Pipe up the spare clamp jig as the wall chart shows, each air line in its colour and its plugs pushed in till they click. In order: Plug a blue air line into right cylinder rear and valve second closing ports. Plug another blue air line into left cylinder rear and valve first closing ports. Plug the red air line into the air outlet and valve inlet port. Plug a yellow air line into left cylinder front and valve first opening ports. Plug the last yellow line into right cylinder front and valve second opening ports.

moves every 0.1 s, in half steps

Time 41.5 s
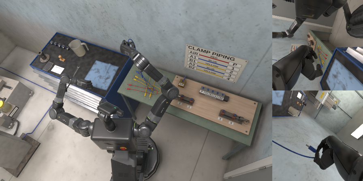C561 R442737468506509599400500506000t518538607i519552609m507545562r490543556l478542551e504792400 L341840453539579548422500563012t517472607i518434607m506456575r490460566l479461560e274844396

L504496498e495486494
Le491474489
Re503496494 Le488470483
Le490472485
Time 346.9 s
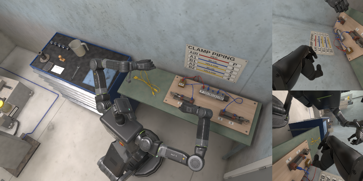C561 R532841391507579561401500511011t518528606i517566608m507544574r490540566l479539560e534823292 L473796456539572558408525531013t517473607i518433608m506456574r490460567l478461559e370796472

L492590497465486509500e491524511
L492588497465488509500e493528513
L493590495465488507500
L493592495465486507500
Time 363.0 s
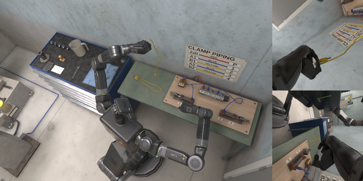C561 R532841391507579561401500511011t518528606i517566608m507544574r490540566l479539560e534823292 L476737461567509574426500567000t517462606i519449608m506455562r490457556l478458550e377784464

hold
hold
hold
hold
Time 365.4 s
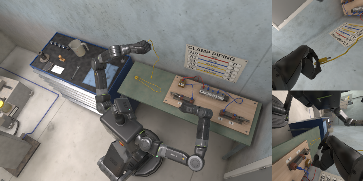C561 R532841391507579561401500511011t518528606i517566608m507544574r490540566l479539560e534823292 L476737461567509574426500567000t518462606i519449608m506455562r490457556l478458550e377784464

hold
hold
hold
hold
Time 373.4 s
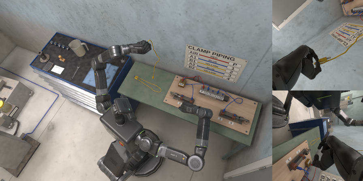C561 R532841391507579561401500511011t518528606i517566608m507544574r490540566l479539560e534823292 L476737461567509574426500567000t518462606i519449608m506455562r490457556l478458550e377784464

hold
hold
R489500507500502500500 L498504500498500502500
R479502514500504500500 L498508500497498506500
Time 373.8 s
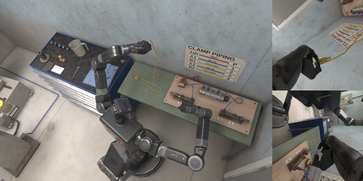C561 R531841392508579561401500512011t518528606i517566608m507544574r490540566l479539560e534823292 L476737461566510574425500567000t518462606i519449608m506455562r490457556l478458550e377784464

R464508526502508498500 L498516500491498511500
R451512535504512498500 L498524500485500514500
R440514544506516497500 L496532500480500518500e504496496
R431516551506518497500 L496536502476500520500e505494493
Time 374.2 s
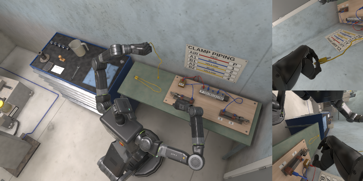C561 R522844398514577562402501521011t518528606i517566608m507544574r490540566l479539560e534823293 L477743461564524573425499566000t518462606i519448608m506455562r490457556l478458550e378783464

R427518553506520497500 L496538502474500523500
R425518556506520497500e509478529 L498542502474500523500
R427518555506518497500e508464541 L498542500474500523500
R427518553506518495500 L498540502476500522500
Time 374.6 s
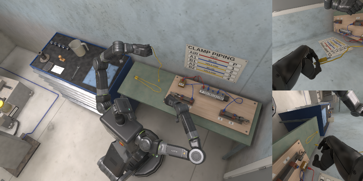C561 R506849411526574562407502536011t518528606i517566608m507544574r490540566l479539560e536818300 L476754461557550565425500567000t518462606i519448608m506455562r490457556l478458550e381783463

R427520553508520495500 L498534502478500520500
R427518553508520497500 L498528500481500516500
R425518554506518497500 L498520500487500511500
R425520554506518497500 L498512500493500507500
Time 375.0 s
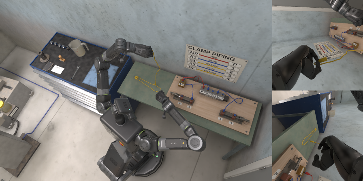C561 R493852421535572560412503547011t518528606i517566608m507544574r490540566l479539560e537807316 L476760461552563558425500567000t518462606i519448608m506455562r490457556l478458550e384783463

R427520553508520497500
R427518555508520497500
R427516555508520497500
R427516555508520497500e469506636
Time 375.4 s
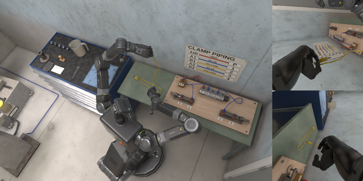C561 R476857434546568557421502561011t518528606i517566608m507544574r490540566l479539560e534805343 L476761462551564557425500567000t518462606i519448608m506455562r490457556l478458550e384783463

R427518555508520497500e453504635
R427518553508518495500
R427518553506518495500
R431518551506518497500
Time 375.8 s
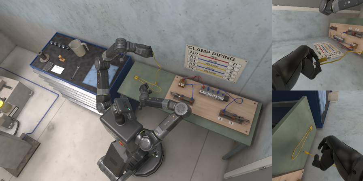C561 R461862446555565552430501572011t518528606i517566608m507544574r490540566l479539560e522806371 L476761462551564557425500567000t518462606i519448608m506455562r490457556l478458550e384783463

R438516546506516497500e423512592
R449514537506514497500e432504569
R462510524504510498500e450504547
R477504512502506498500
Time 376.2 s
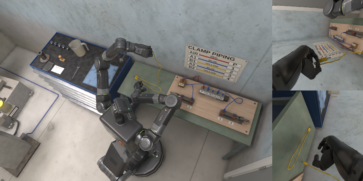C561 R451865454561562549438500578011t518528606i517566608m507544574r490540566l479539560e508807386 L476761462551564557425500567000t518462606i519448608m506455562r490457556l478458550e384783463

R490502505
R498498500502500500500
hold
hold
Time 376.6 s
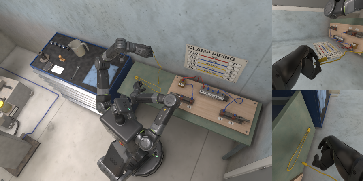C561 R450865454562562549438500578011t518528606i517566608m507544574r490540566l479539560e506808388 L476761462551564557425500567000t518462606i519448608m506455562r490457556l478458550e384783463

hold
hold
R502498496 L501498494
R504498496 L503498492
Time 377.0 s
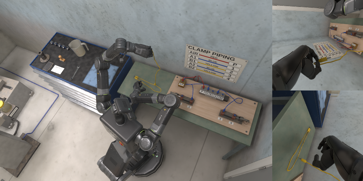C561 R450865454562562549438500578011t518528606i517566608m507544574r490540566l479539560e506808388 L476761462551564557425500567000t518462606i519448608m506455562r490457556l478458550e384783463

R504498496
hold
hold
hold
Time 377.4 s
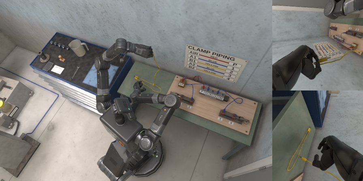C561 R450865454562562549438500578011t518528606i517566608m507544574r490540566l479539560e507808388 L476761461551564557425500567000t518462606i519448608m506455562r490457556l478458550e385783463

hold
hold
hold
hold
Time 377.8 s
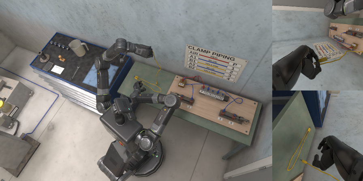C561 R450865454562562549438500578011t518528606i517566608m507544574r490540566l479539560e507808388 L476761461551564557425500567000t518462606i519448609m506455562r490457556l478458550e385783463

hold
hold
hold
hold
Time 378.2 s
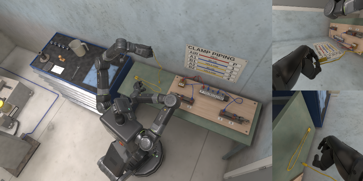C561 R450865454562562549438500578011t518528606i517566608m507544574r490540566l479539560e507808388 L476761461551564557425500567000t518462606i519448609m506455562r490457556l478458550e385783463

hold
hold
hold
hold
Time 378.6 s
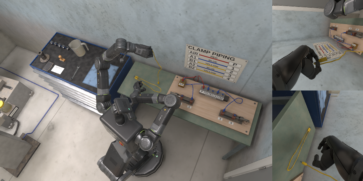C561 R450865454562562549438500578011t518528606i517566608m507544574r490540566l479539560e507808388 L476761461551564557425500567000t518462606i519448609m506455562r490457556l478458550e385783463

hold
hold
hold
hold
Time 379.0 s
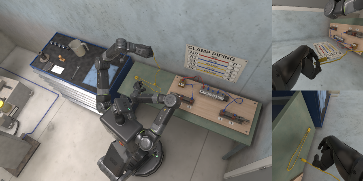C561 R450865454562562549438500578011t518528606i517566608m507544574r490540566l479539560e507808388 L476761461551564557425500567000t518462606i519448609m506455562r490457556l478458550e385783463

hold
hold
hold
L504498502
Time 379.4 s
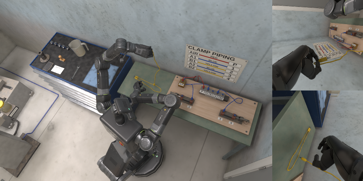C561 R450865454562562549438500578011t518528606i517566608m507544574r490540566l479539560e507808388 L476761461551564557425500567000t518462606i519448609m506455562r490457556l478458550e385783463

L511500507
L522506516
L530508523
L533510525
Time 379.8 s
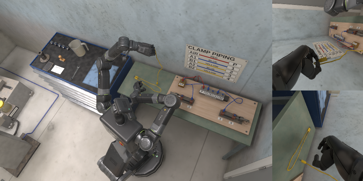C561 R450865454562562549438500578011t518528606i517566608m507544574r490540566l479539560e507808388 L481763466551564557425500567000t518462606i519448609m506455562r490457556l478458550e388784463

L531512525e514504501
L522512518
L513512511
L509512509
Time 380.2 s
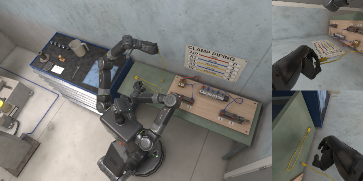C561 R450865454562562549438500578011t518528606i517566608m507544574r490540566l479539560e506808388 L486766470551564557425500567000t518462606i519448609m506455562r490457556l478458550e390785464

L511510513
L518508522
L525504532
L528502537
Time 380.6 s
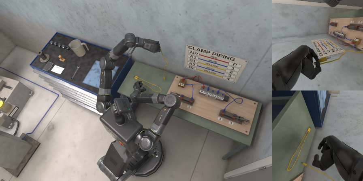C561 R450865454562562549438500578011t518528606i517566608m507544574r490540566l479539560e507808388 L490768477551564557425500567000t518462606i519448609m506455562r490457556l478458550e393787465

L526502536
L519500526
L512498517
hold
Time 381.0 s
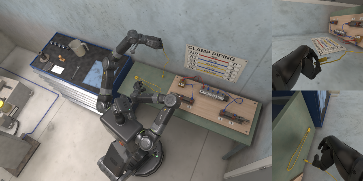C561 R450865454562562549438500578011t518528606i517566608m507544574r490540566l479539560e506808388 L493768483551564557425500567000t518462606i519448609m506455562r490457556l478458550e398788464

hold
hold
hold
hold
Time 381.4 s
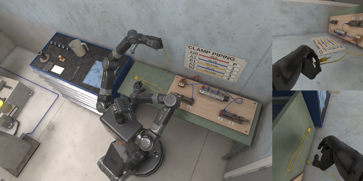C561 R450865454562562549438500578011t518528606i517566608m507544574r490540566l479539560e506808388 L493768483551564557425500567000t518462606i519448609m506455562r490457556l478458550e398788464

hold
hold
hold
hold
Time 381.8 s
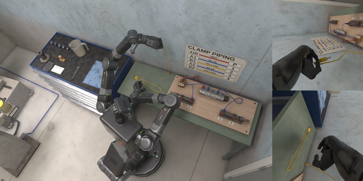C561 R450865454562562549438500578011t518528606i517566608m507544574r490540566l479539560e506808388 L493768483551564557425500567000t518462606i519448609m506455562r490457556l478458550e398788464

hold
hold
hold
hold
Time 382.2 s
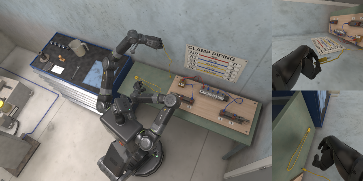C561 R450865454562562549438500578011t518528606i517566608m507544574r490540566l479539560e506808388 L493768483551564557425500567000t518462606i519448609m506455562r490457556l478458550e398788464

hold
hold
hold
hold
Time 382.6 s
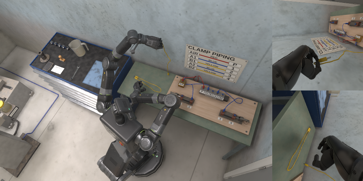C561 R450865454562562549438500578011t518528606i517566608m507544574r490540566l479539560e506808388 L493768483551564557425500567000t518462606i519448609m506455562r490457556l478458550e398788464

hold
hold
hold
hold
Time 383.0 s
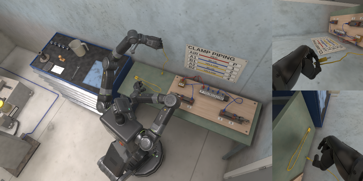C561 R450865454562562549438500578011t518528606i517566608m507544574r490540566l479539560e506808388 L493768483551564557425500567000t518461606i519448609m506455562r490457556l478458550e398788464

hold
hold
hold
hold
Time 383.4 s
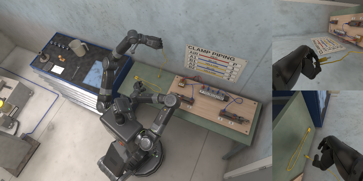C561 R450865454562562549438500578011t518528606i517566608m507544574r490540566l479539560e506808388 L493768483551564557425500567000t518461606i519448609m506455562r490457556l478458550e398788464

hold
hold
hold
hold
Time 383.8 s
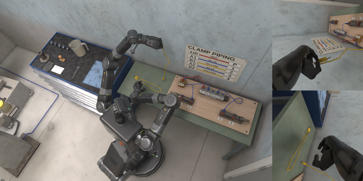C561 R450865454562562549438500578011t518528606i517566608m507544574r490540566l479539560e506808388 L493768483551564557425500567000t518461606i519448609m506455562r490457556l478458550e398788464

hold
hold
hold
hold
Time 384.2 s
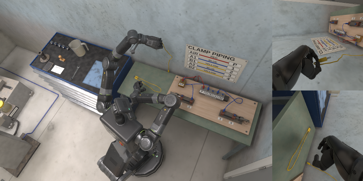C561 R450865454562562549438500578011t518528606i517566608m507544574r490540566l479539560e506808388 L493768483551564557425500567000t518461606i519448609m506455562r490457556l478458550e398788464

hold
hold
hold
hold
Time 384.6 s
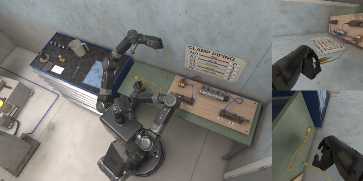C561 R450865454562562549438500578011t518528606i517566608m507544574r490540566l479539560e506808388 L493768483551564557425500567000t518461606i519448609m506455562r490457556l478458550e398788464

hold
hold
hold
hold
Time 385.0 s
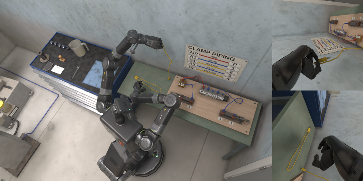C561 R450865454562562549438500578011t518528606i517566608m507544574r490540566l479539560e506808388 L493768483551564557425500567000t518461606i519448609m506455562r490457556l478458550e398788464

hold
hold
hold
hold
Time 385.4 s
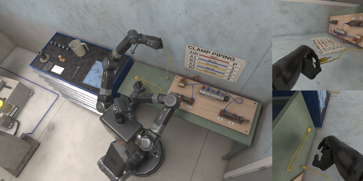C561 R450865454562562549438500578011t518528606i517566608m507544574r490540566l479539560e506808388 L493768483551564557425500567000t518461606i519448609m506455562r490457556l478458550e398788464

hold
hold
hold
hold
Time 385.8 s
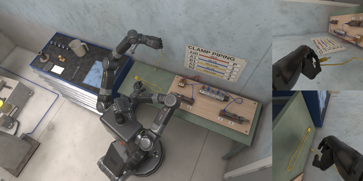C561 R450865454562562549438500578011t518528606i517566608m507544574r490540566l479539560e506808388 L493768483551564557425500567000t518461606i519448609m506455562r490457556l478458550e398788464

hold
hold
hold
hold
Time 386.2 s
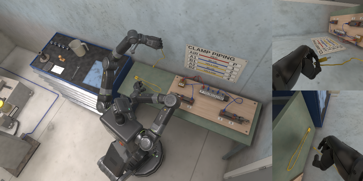C561 R450865454562562549438500578011t518528606i517566608m507544574r490540566l479539560e506808388 L493768483551564557425500567000t518461606i519448609m506455562r490457556l478458550e398788464

hold
hold
hold
hold
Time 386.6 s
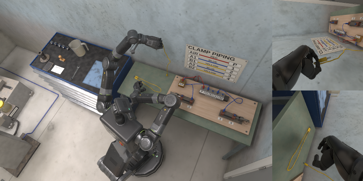C561 R450865454562562549438500578011t518528606i517566608m507544574r490540566l479539560e506808388 L493768483551564557425500567000t518461606i519448609m506455562r490457556l478458550e398788464

hold
hold
hold
hold
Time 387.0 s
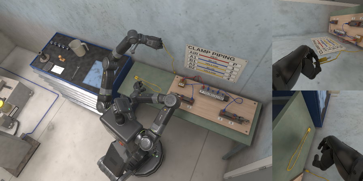C561 R450865454562562549438500578011t518528606i517566608m507544574r490540566l479539560e506808388 L493768483551564557425500567000t518461606i519448609m506455562r490457556l478458550e398788464

hold
hold
hold
hold
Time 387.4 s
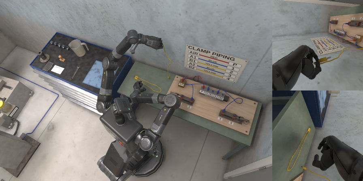C561 R450865454562562549438500578011t518528606i517566608m507544574r490540566l479539560e506808388 L493768483551564557425500567000t518461606i519448609m506455562r490457556l478458550e398788464

hold
hold
hold
hold
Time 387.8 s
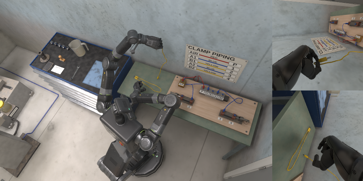C561 R450865454562562549438500578011t518528606i517566608m507544574r490540566l479539560e506808388 L493768483551564557425500567000t518461606i519448609m506455562r490457556l478458550e398788464

hold
hold
hold
hold
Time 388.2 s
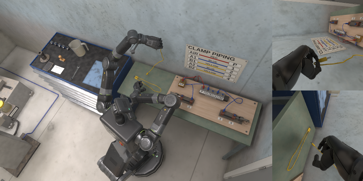C561 R450865454562562549438500578011t518528606i517566608m507544574r490540566l479539560e506808388 L493768483551564557425500567000t518461606i519448609m506455562r490457556l478458550e398788464

hold
hold
hold
hold
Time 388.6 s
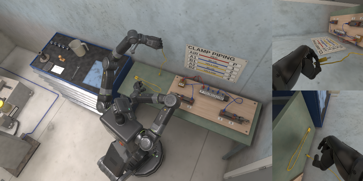C561 R450865454562562549438500578011t518528606i517566608m507544574r490540566l479539560e506808388 L493768483551564557425500567000t518461606i519448609m506455562r490457556l478458550e398788464

hold
hold
hold
hold
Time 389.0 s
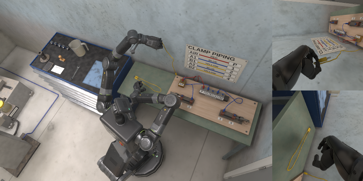C561 R450865454562562549438500578011t518528606i517566608m507544574r490540566l479539560e506808388 L493768483551564557425500567000t518461606i519448609m506455562r490457556l478458550e398788464

hold
hold
hold
hold
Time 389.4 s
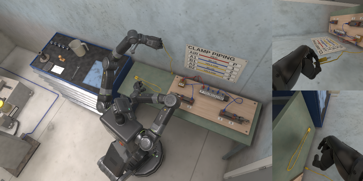C561 R450865454562562549438500578011t518528606i517566608m507544574r490540566l479539560e506808388 L493768483551564557425500567000t518461606i519448609m506455562r490457556l478458550e398788464

hold
hold
hold
hold
